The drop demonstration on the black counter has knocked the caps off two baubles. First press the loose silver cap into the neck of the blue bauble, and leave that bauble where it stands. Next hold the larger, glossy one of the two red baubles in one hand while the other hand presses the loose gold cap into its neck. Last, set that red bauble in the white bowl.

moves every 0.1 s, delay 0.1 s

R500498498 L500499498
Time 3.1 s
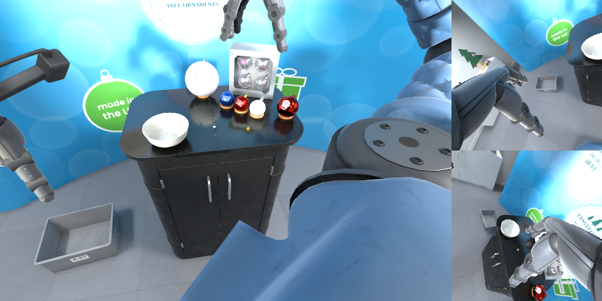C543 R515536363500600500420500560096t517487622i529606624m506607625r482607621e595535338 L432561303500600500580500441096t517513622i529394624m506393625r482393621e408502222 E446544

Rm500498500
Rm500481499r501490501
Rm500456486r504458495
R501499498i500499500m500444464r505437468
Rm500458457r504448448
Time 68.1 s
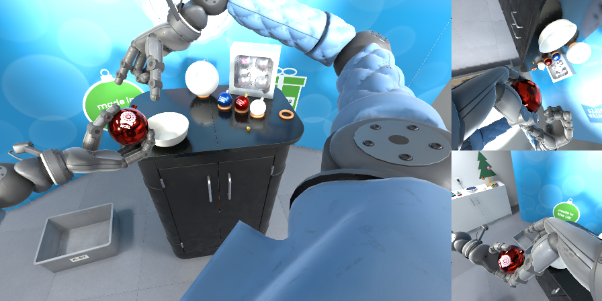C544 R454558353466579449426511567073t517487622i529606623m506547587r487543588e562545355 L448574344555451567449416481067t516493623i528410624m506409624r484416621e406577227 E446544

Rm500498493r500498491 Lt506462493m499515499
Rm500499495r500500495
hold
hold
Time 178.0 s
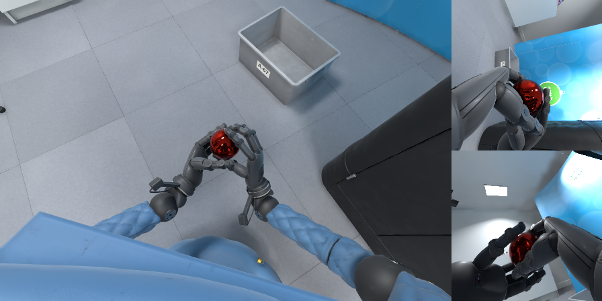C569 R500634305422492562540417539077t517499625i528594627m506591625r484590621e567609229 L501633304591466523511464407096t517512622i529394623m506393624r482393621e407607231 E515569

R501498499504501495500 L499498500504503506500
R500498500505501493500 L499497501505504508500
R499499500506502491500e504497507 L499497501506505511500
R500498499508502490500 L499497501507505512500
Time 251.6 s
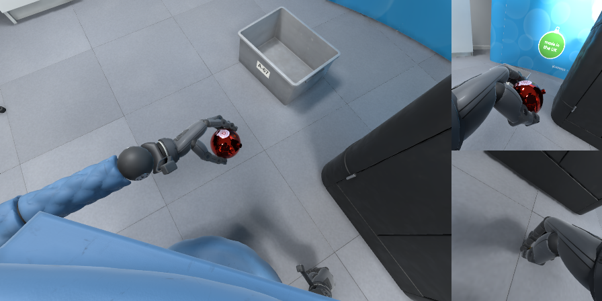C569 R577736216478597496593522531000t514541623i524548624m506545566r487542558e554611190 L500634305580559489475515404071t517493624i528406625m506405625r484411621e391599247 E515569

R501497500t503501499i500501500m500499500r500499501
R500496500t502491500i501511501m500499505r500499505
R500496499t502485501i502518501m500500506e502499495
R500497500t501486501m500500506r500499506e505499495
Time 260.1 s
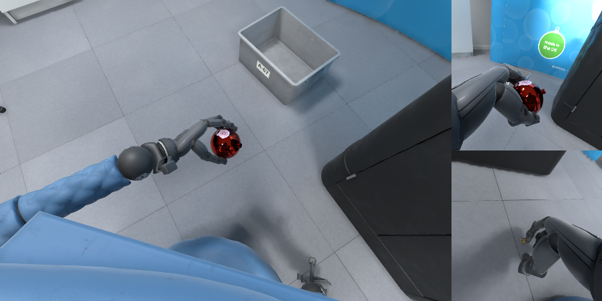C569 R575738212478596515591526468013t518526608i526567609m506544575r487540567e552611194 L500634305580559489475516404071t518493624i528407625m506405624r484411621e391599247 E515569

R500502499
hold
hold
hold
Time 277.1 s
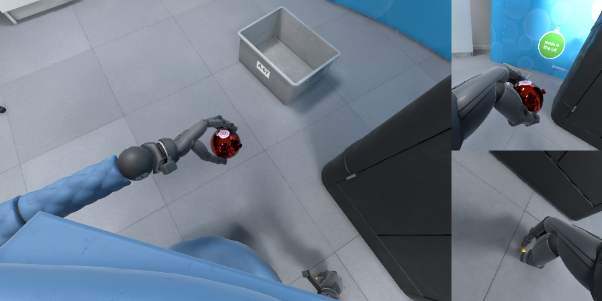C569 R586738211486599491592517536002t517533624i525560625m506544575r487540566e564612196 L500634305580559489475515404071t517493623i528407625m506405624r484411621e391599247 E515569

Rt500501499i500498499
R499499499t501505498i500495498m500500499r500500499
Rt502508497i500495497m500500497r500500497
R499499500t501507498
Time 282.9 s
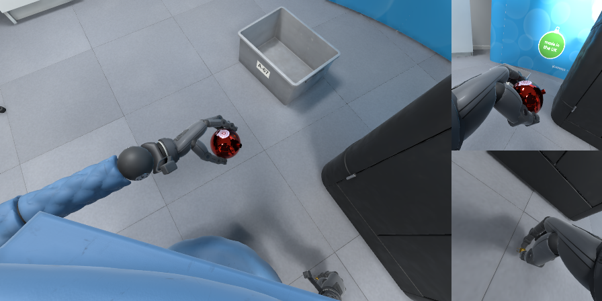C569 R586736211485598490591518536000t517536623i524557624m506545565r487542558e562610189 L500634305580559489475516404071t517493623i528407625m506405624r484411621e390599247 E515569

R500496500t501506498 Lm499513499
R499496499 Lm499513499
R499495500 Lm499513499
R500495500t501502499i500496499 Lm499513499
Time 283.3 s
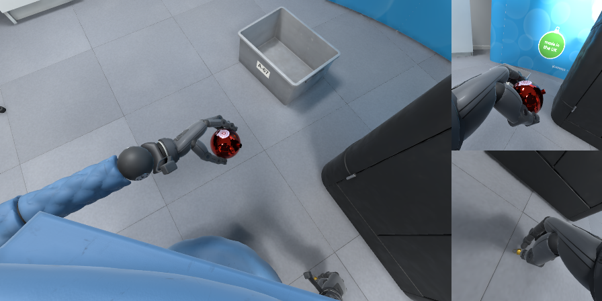C569 R586734211485598490591518536000t517540622i524554623m506545565r487542558e561610186 L500634305580559489475516404071t517493623i528407625m506405624r484411621e390599247 E515569

R500496500 Lm499513499
R500496500t499499502i500501502m500499510r500498509 Lm499513499
Rt499499502i500500502 Lm499513499
Rt499500501i500499501 Lm499513499
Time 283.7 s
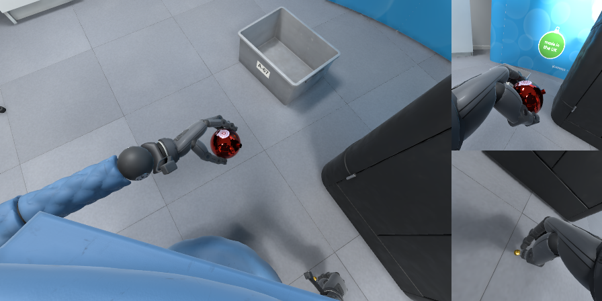C569 R586733211485598490591518536000t517539623i524554624m506543570r487540562e561609183 L500634305580559489475516404071t517493623i528407625m506405624r484411621e390599247 E515569

Ri500498500 Lm499513499
R500498500t500492500i501508500 Lm499513499
R500496500500501500500t500489500i501512500 Lm499513499
R500496499 Lm499513499
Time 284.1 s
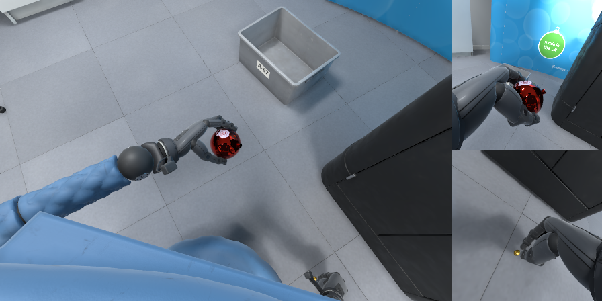C569 R586733211485598490591518536000t517536623i524556625m506544575r487540567e561609183 L500634305580559489475516404071t517493623i528407625m506405624r484411621e390599247 E515569

R500497500 Lm499513499
R500497500 Lm499513499
Lm499513499
Lm499513499
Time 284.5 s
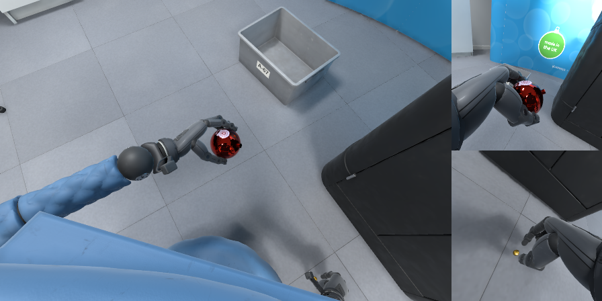C569 R586732211485598490592518536009t516528623i525565625m506544575r487540567e560608181 L500634305580559489475516404071t517493623i528407625m506405624r484411621e390599247 E515569

Lm499513499
Lm499513499
Lm499513499
Lm499513499
Lm499513499
Lm499513499
R500499500500503500500 Lm499513499
R499498500501508499500 Lm499513499
R499498500502513499500 Lm499513499
R499499499502516499500 Lm499513499
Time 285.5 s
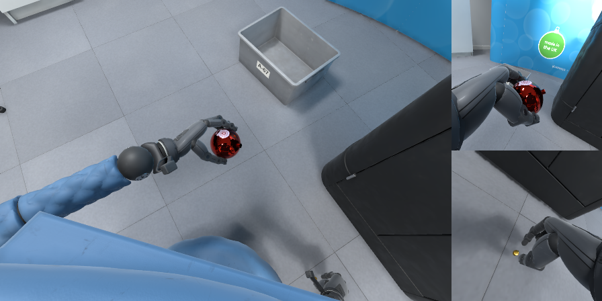C569 R586731211485598492594517530009t516528623i525565625m506544575r487540567e559608181 L500634305580559489475516404071t517493623i528407625m506405624r484411621e390599247 E515569

R499499499502518499500 Lm499513499
R498499499502519499500 Lm499513499
R499499499502518499500 Lm499513499
R499499499502518499500 Lm499513499
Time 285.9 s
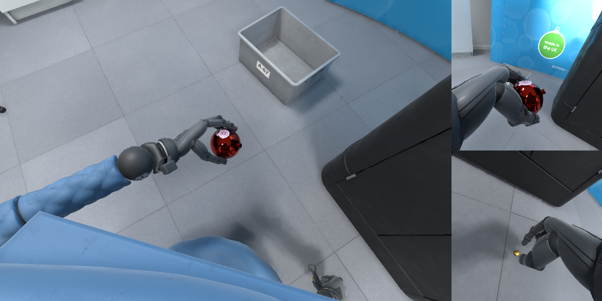C569 R585731210485599499599515505009t516528623i525565625m506544575r487540567e555609183 L500634305580559489475516404071t517493623i528407625m506405624r484411621e391599247 E515569

R499499499502518499500 Lm499513499
R498499500502518499500 Lm499513499
R499498499502519499500 Lm499513499
R499498500502519499500e497502507 Lm499513499
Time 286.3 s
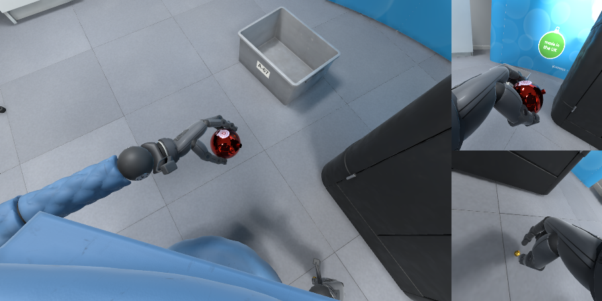C569 R585731210487599506596514478009t516528623i525565625m506544575r487540567e551610186 L500634305580559489475516404071t517493623i528407625m506405624r484411621e391599247 E515569

R499499500502518499500e502502506 Lm499513499
R499499499502518499500 Lm499513499
R499499499502518499500e501501507 Lm499513499
R498499500502518499500 Lm499513499
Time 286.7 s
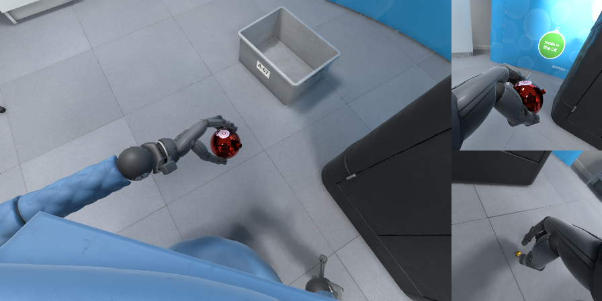C569 R584731210491599512586514451009t516528623i525565625m506544575r487540567e550610189 L500634305580559489475516404071t517493623i528407625m506405624r484411621e390599246 E515569

R499499499502518499500e502502507 Lm499513499
R498499499502518499500e505501505 Lm499513499
R499498499502518499500 Lm499513499
R498498500502518500500 Lm499513499
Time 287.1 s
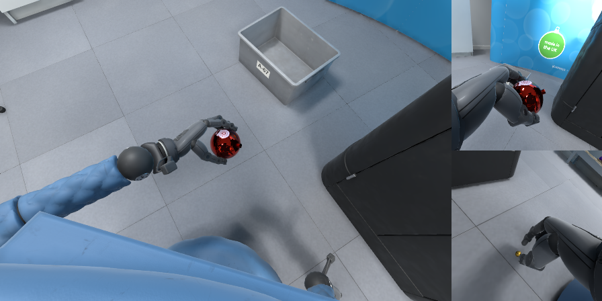C569 R584731210497598517570514430009t516528623i525565625m506544575r487540567e552611191 L500634305580559489475515404071t517493623i528407625m506405624r484411621e391599246 E515569

R498499500502518500500e505501507 Lm499513499
R498499500502518499500 Lm499513499
R499499499501515499500 Lm499513499
R499499500501511500500 Lm499513499
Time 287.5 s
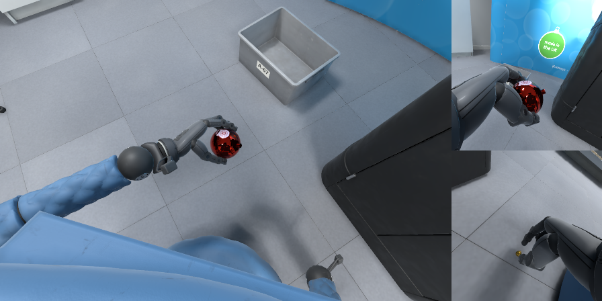C569 R583731210504598520547516413009t516528623i525565625m506544575r487540567e552611194 L500634305580559489475516404071t517493623i528407625m506405624r484411621e391599247 E515569

R500499500501507500500 Lm499513499
Lm499513499
Lm499513499
Lm499513499
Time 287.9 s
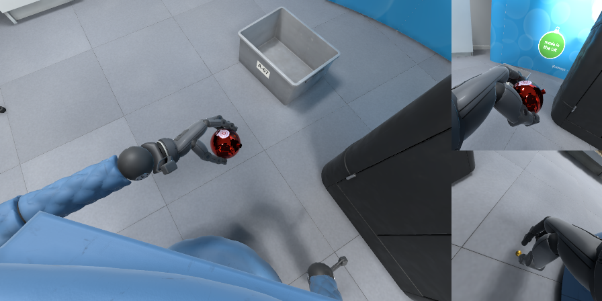C569 R583731210506598521537517409009t516528623i525565625m506544575r487540567e552612195 L500634305580559489475516404071t517493623i528407625m506405624r484411621e391599247 E515569

Rt500501500i500499500 Lm499513499
R500500500499501500500i500498500 Lm499513499
R500502500499503500500t501505499i500495499m500500498r500500498 Lm499513499
R500503501499504501500t500503500i500497500m500500501r500500501 Lm499513499
R500503501499504501500t500502500i500498500m500500501r500501500 Lm499513499
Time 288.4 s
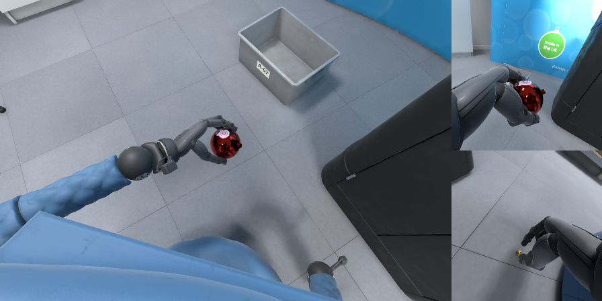C569 R583732210507598520535516408007t517530623i525563625m506544574r487540566e553612197 L500634305580559489475516404071t517493623i528407625m506405624r484411621e391599247 E515569

R500503500499504501500t500498501i500501501m500500501r500500501 Lm499513499
R500503500499504501500t500499500i500499500 Lt505463493m499513499
R500505500499503501500t501504499i500494498m500500498r500500499 Lm498513499
R500506500t500501500i500499500m500500499r500499500 Lm498513499
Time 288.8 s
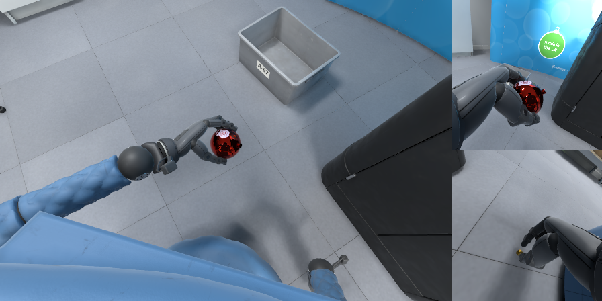C569 R583734210506598518529515406005t517531624i525561625m506544575r487540567e555613202 L500634305580559489475516404071t517493623i528407625m506405624r484411621e391599247 E515569

R501504500m500500501r500500501 Li498526500m499513500
R500502500m500500501r500500501 Li498526500m499513500
R500500500 Li498526499m499513499
Li498526499m499513499
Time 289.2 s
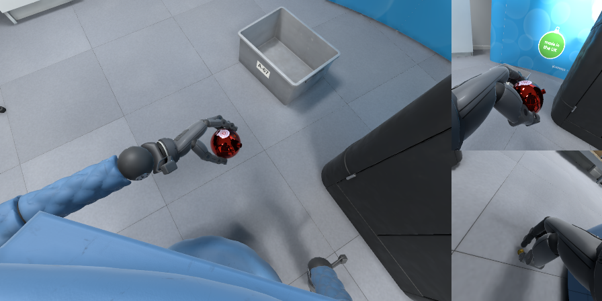C569 R583736210506598517528515405003t517532623i525560625m506544575r487540567e559613209 L500634305580559489475516404071t518493623i528407625m506405625r484411621e391599247 E515569

Lt503463493i498526499m499513499
Li498526499m499513499
Li498526499m499513499
R499499499501499500500 Li498526499m499513499
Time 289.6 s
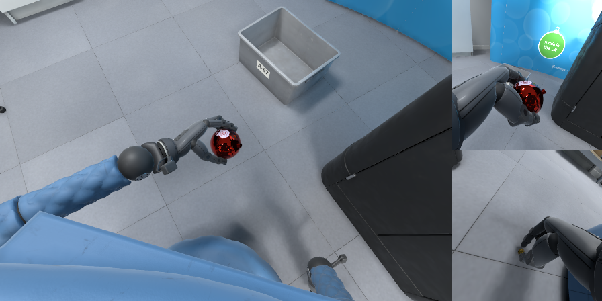C569 R583737210506598517528515405004t517532624i525560625m506544575r487540567e559613209 L500634305580559489475516404071t517493623i528407625m506405625r484411621e391599247 E515569

R499499499502497500500t500501500i500498500 Li498525499m499513499
Rt500505500i500494500 Li498525499m499513499
R500499500501499500500 Li498525499m499513499
Rt500505500i500494500 Li498525499m499513499
